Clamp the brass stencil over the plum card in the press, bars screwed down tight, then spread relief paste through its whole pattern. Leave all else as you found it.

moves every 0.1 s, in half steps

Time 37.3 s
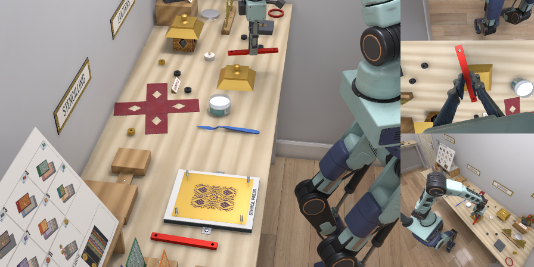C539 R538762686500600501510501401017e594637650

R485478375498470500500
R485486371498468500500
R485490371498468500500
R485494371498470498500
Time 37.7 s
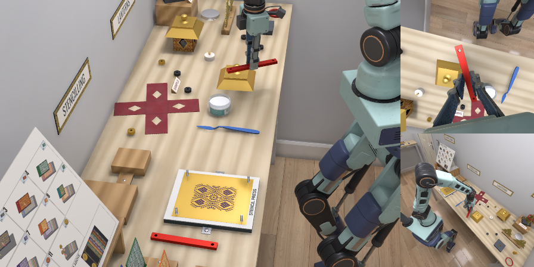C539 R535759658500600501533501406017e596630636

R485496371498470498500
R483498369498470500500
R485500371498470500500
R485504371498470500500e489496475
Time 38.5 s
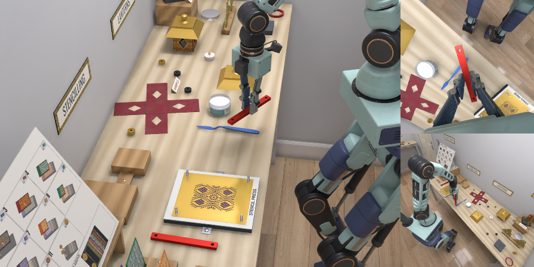C539 R530760601500600501572501431017e590628620

R485508373498470500500
R483508371498470500500
R483510369498468500500
R485512371498470500500e438530471
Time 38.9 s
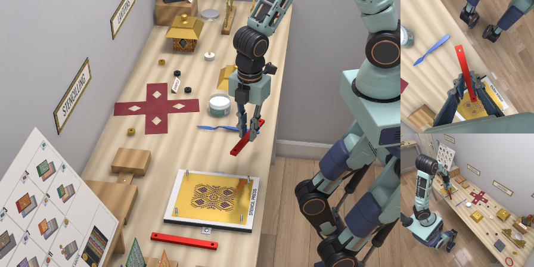C539 R527762576500600501585500447017e579632614

R487514375498470500500
R487516375498470500500
R485520375498470500500
R487528387498472500500
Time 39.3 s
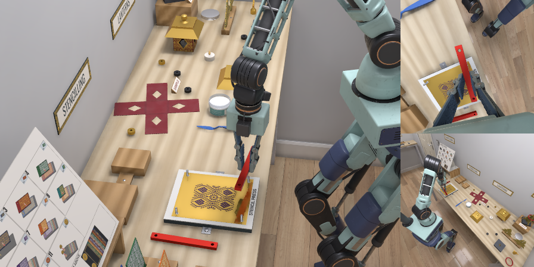C539 R524766546501600501595499470017e565640603

R489534407498476500500
R493534440498484502500
R497526474498490502500
R499514494
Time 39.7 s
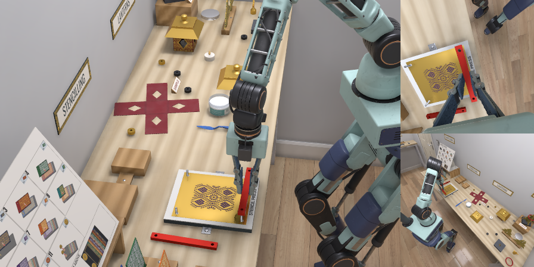C539 R523773535500600500598500481017e557648594

R498506498498498500500
R500502498
R500500500
hold
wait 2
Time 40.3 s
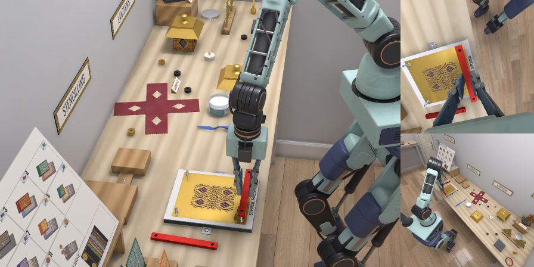C539 R523773534500600500598500482017e557649594

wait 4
R500502502
R500506502
R500508500
R500510500
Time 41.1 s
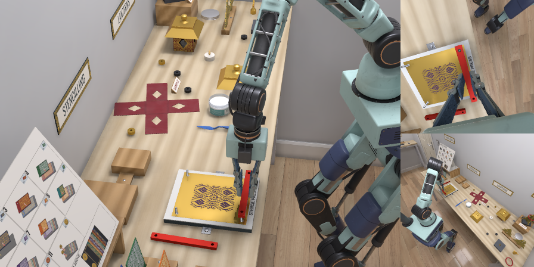C539 R523775535500600500598500481017e556649594

R500510500
R500510500
R500512500
R500512500
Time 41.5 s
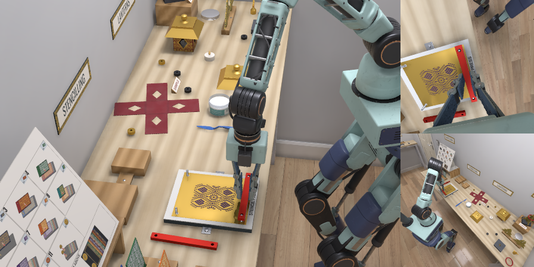C539 R523777535500600500598500482017e555650594

R500510500
R500510500
R500510500
R500506500
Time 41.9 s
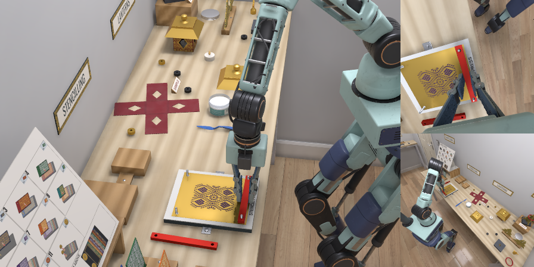C539 R523780535500600500598500482017e554651593

R500504500
hold
R500502500
hold
hold
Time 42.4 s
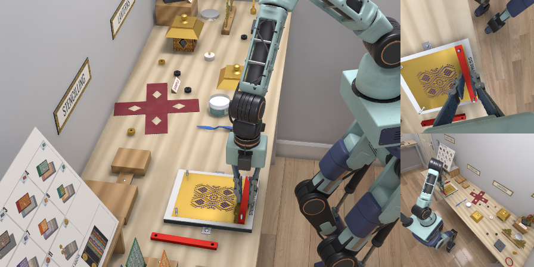C539 R523780535500600500598500482017e554652593

hold
R500500500500500500512
hold
hold
hold
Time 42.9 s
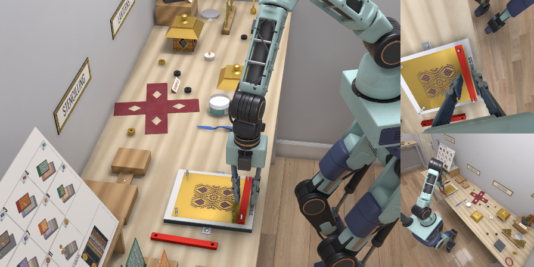C539 R523780535500600500598500482029e554652593

hold
hold
R498488498500504500500
R496466496500514500500
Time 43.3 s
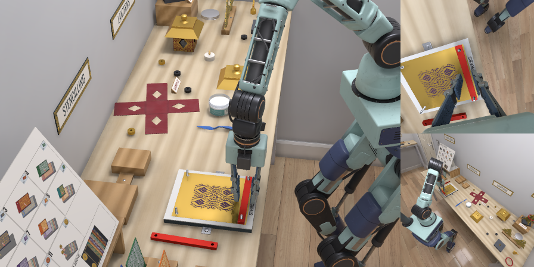C539 R523778534500600500598500479029e554651593

R478454482500536500503
R451458463500562500500e497506476
R425466442500584500505e485528455
R412476434500596500500
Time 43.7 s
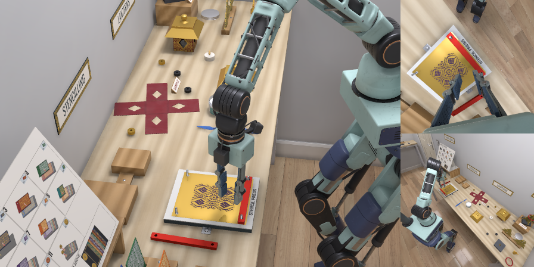C539 R510769525500600500575500434034e555652588

R409482428500598500500
R407488428500598500500
R407494430500596502500
R412502434500592504500
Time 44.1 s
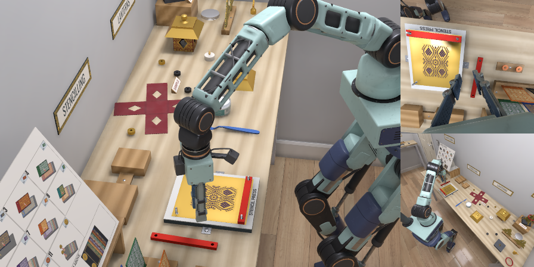C539 R493767511501600501519500402034e550668571

R434512449498574504500
R460522470498550504500
R480520488498528502500
R493510495498510502500
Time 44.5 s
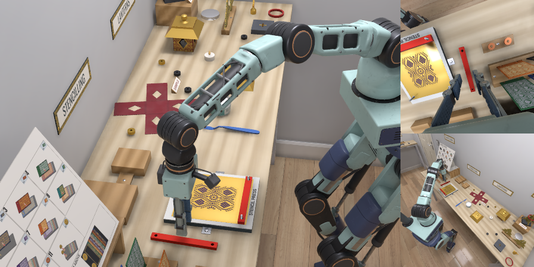C539 R484771503501600500478500403034e547683561

hold
R498498500
hold
hold
hold
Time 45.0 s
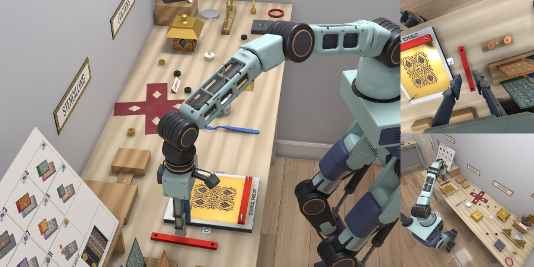C539 R484771503500600500478500403034e547682561

R500516500500500500497
R498534500
R498550500
R498550498
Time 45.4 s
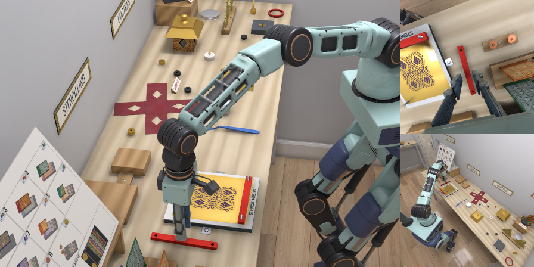C539 R483776503500600500478500403031e547686560

R500542500
R500528500
R500514500
hold
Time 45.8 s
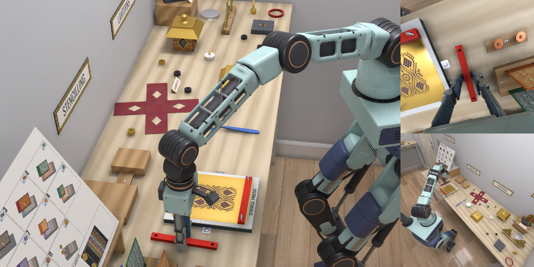C539 R483784503500600500478500403031e546689560

R500500500
R500500500500500500478
hold
hold
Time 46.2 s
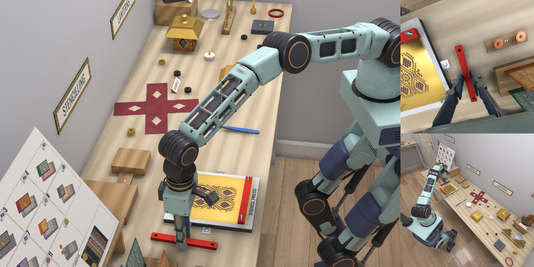C539 R483784503500600500478500403018e546689560

hold
hold
hold
R500480504500490500500
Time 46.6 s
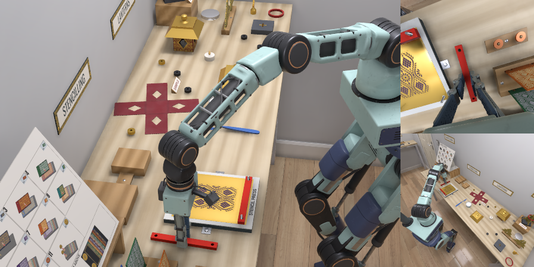C539 R483784503500600500479500402017e546689560

R499460512500474500500
R499448538500448500500e493450543
R498450569502422500500
R498454589500406498500
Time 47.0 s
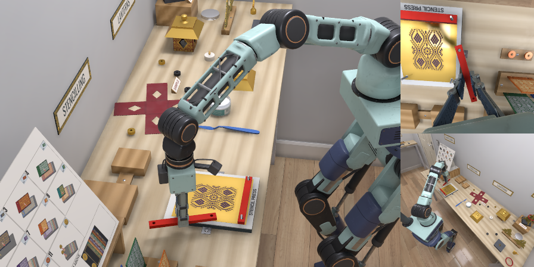C539 R483773514499600500525500403017e545678568

R497460597500398498500
R498468601502398498500
R498476601502398500500
R498500583502410500500
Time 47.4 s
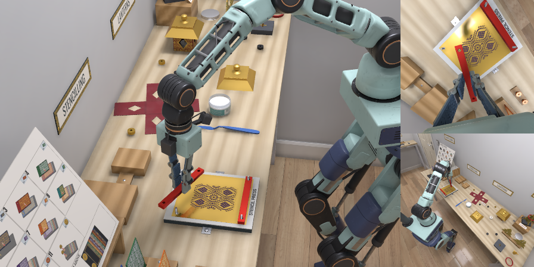C539 R482767536499600499584500446017e544666588

R498522565502422498500e489504558
R500532536502446498500
R499524512500470500500
R500514500500484500500
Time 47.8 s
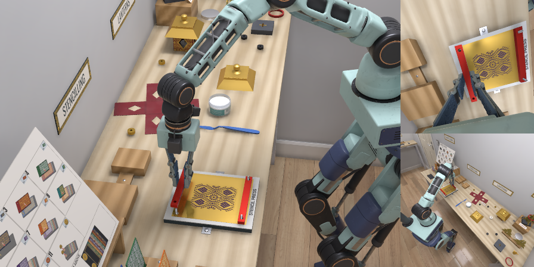C539 R482773542500600500598500480017e542667596

R500506500500492500500
hold
R500500500
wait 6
R500500498
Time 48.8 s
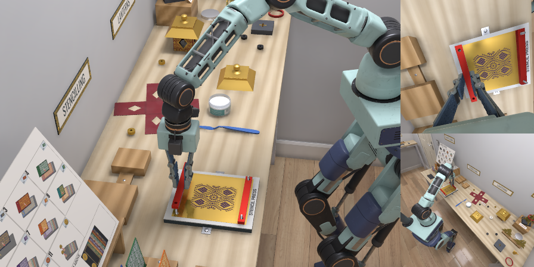C539 R482774542500600500598500482017e542668596

R500502496
R500506498
R500508500
R500510500
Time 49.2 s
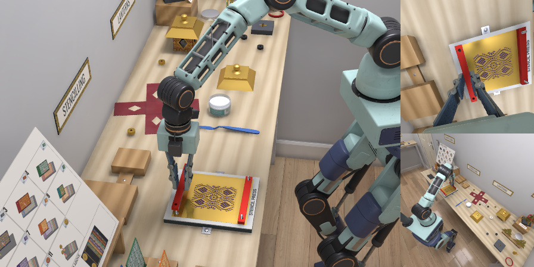C539 R482775542500600500598500482017e541669595

R500510500
R500510500
R500510500
R500510500
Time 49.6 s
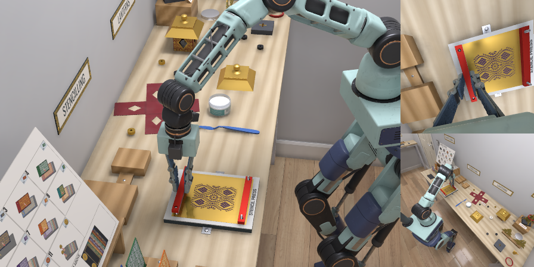C539 R481777542500600500598500482017e541670595

R500510500
R500510500
R500510500
R500508500
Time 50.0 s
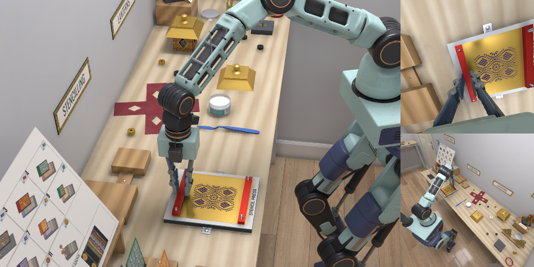C539 R481779542500600500598500482017e540671595

R502506500
hold
R500502500
hold
hold
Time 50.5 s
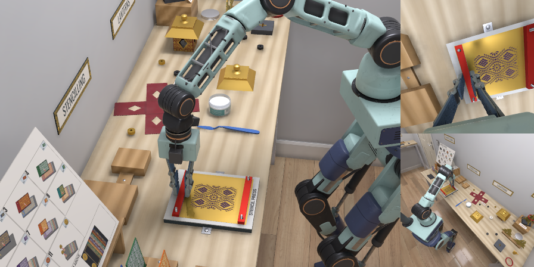C539 R482780542500600500598500482017e540671595

R500500500502500500512
hold
hold
hold
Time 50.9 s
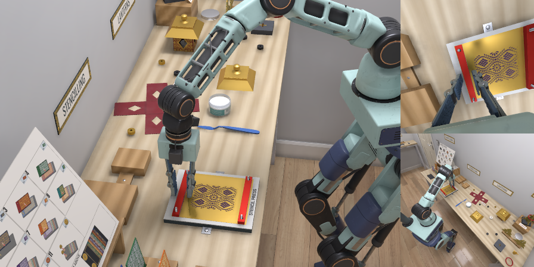C539 R482780542500600500598500482029e540672594

R500498502
R500480504
R500462514
R497456545500498500500
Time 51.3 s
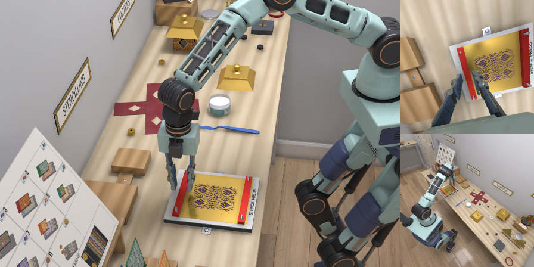C539 R482775544500600500598500482029e541669596

R497458577500496500504
R496464605
R497472615500496500506e521468578
R496478623500496500500
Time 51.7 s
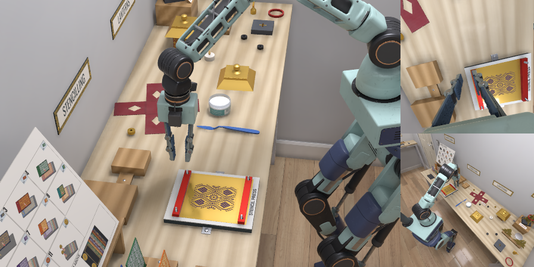C539 R480768567499600500599501485031e546661610

R495482625500496498507
R495484625500496498500
R496488623500496500500
R497490627502496500500
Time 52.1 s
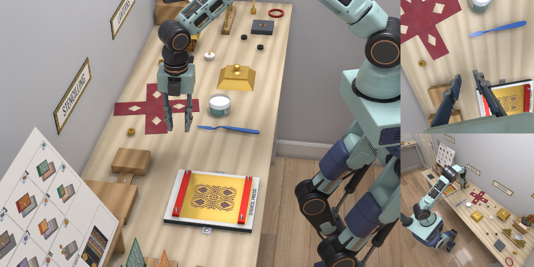C539 R479764595499600500599501488036e551656625

R497492625502496500504
R495494627502496500500
R497496625502496500500e519510558
R497498627502496500500
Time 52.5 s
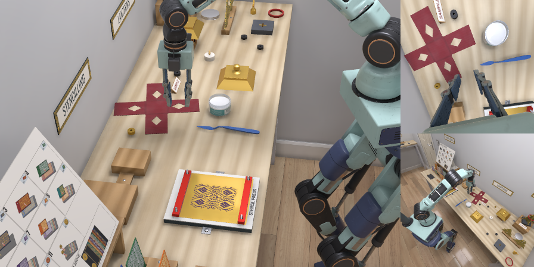C539 R478763622500600500600500491040e556657638

R494498624500496500500
R495500625500496500500
R495504627500496500500
R497506627502496500500
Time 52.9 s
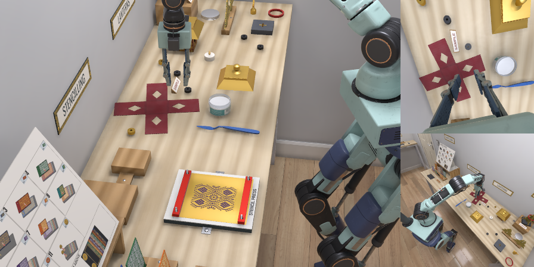C539 R476764650500600500600500495040e558662649

R497508627502496500500
R496512623
R494518624502496500500e497556543
R496524615
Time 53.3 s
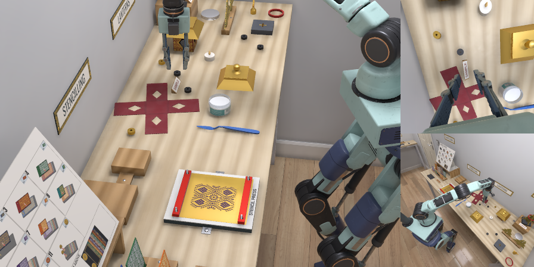C539 R475767677500600500600500498040e558672658

R496528601502496502500
R498528571
R499526538
R498514514
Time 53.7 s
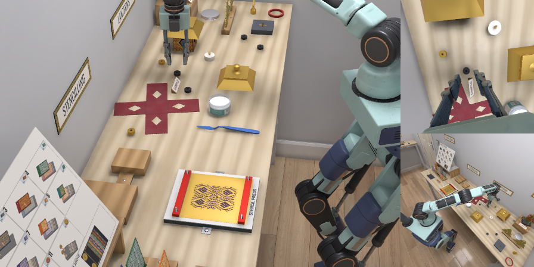C539 R474772690500600500600500499040e556682663

R498504502
hold
R500500500
hold
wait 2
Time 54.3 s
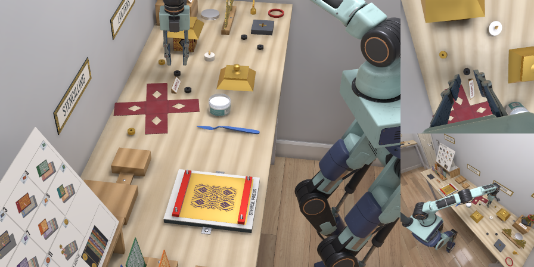C539 R474772690499600501600501499040e556683663

R498524500498500498495
R496548502
R496556500
R500542500
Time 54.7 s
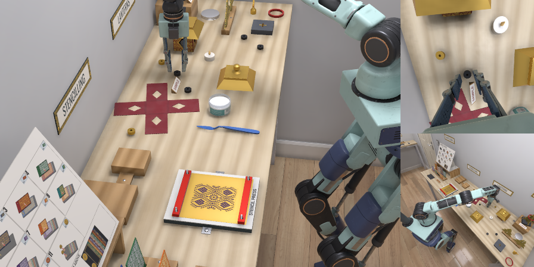C539 R474780690501600499600499499035e554688663

R502524500
hold
hold
R500498500500498500480
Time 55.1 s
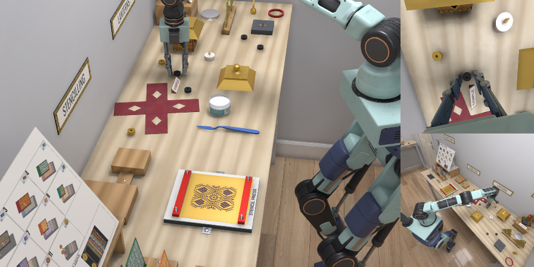C539 R474783690500600500600500499035e554689663

R498500500
R498500500500500500500
R500500500
hold
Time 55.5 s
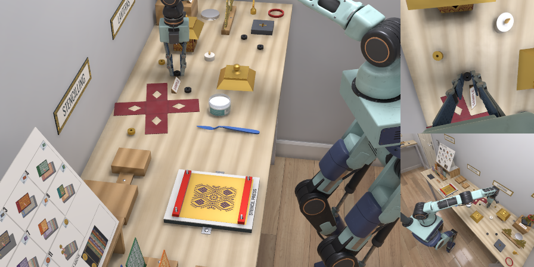C539 R474783690500600500600500500023e553689663

hold
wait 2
R500472498500496500500
R499442492500488500500
R500418466500478500500
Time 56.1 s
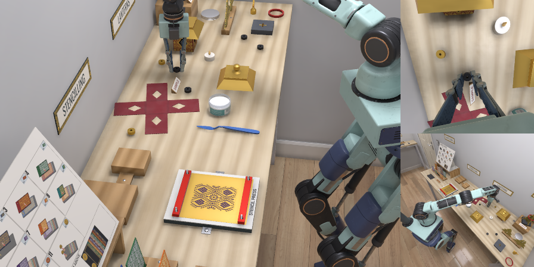C539 R474777690500600500600500504023e554686663

R502414435500470500500
R501424403500464500500e522428479
R502448383500462498500
R501470371500462498500
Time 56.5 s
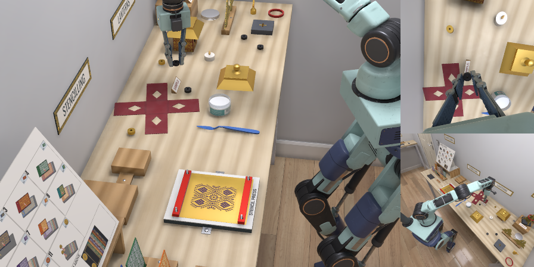C539 R474762671500600501596500529023e559670658

R500480367498464498500
R500486367498464498500
R500492367498462500500
R500496367498462500500e490484467
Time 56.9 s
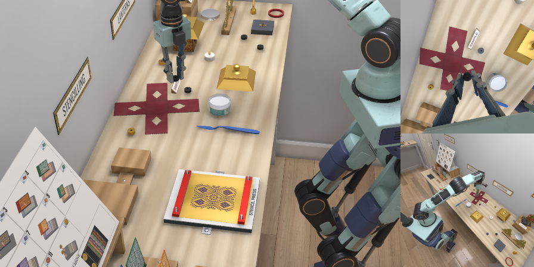C539 R475759642500600501584500555023e558662649

R502498367498462500500e484490466
R501500369500464500500e479494460
R500502365500464500500
R500504365498464500500
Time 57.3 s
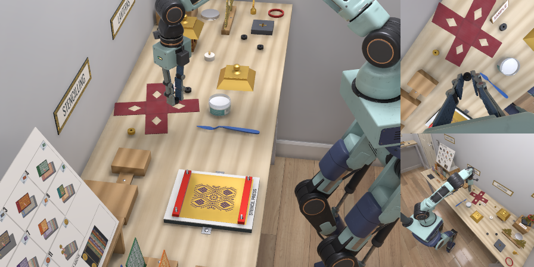C539 R476758612500600501565499576023e554660640

R501506369498464500500
R502508365498462500500
R502508365500462500500
R500508367500462500500e465526440
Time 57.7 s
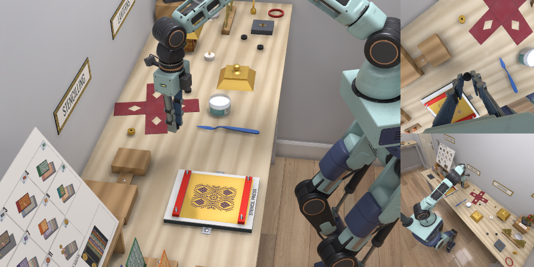C539 R477760583500600501541499591023e547662627

R500510367498462500500
R500514367498464500500
R502514367498464500500
R502518367500462502500
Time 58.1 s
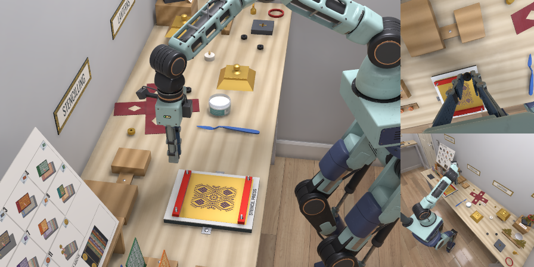C539 R478763554501600500514500599023e540670611

R501522373500464502500
R502530381498466500500
R500536401498470500500
R499534440498480502500
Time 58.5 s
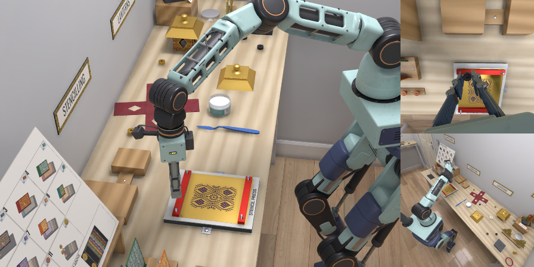C539 R478769528501600500488500599023e536681591

R499528474498488502500
R499516494e494514501
R500508496500498500500
hold
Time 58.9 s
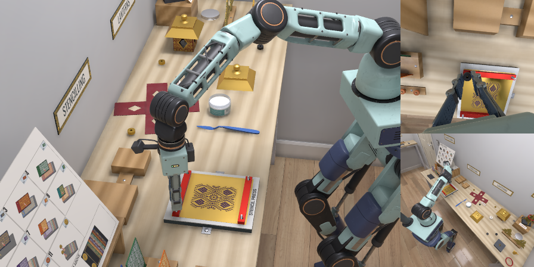C539 R478773525500600500482500598023e536685589

hold
hold
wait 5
R500502500
R500504500
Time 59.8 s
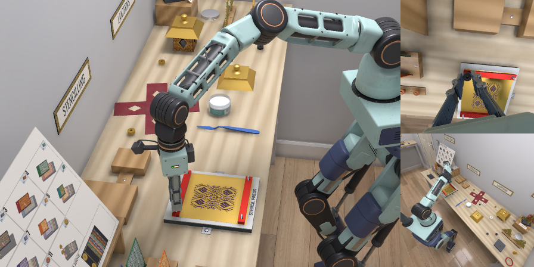C539 R478773524500600500482500598023e536685588

R500506500
R500508500
R500510500
R500512500
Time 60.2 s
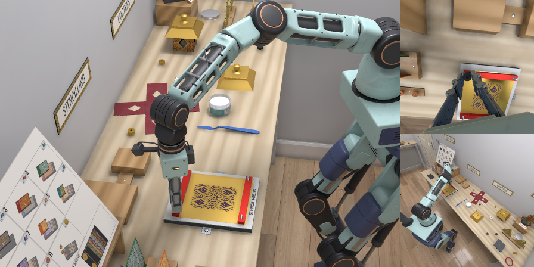C539 R478775524500600500482500598023e535686588

R500510500
R500508500
hold
R500504500
hold
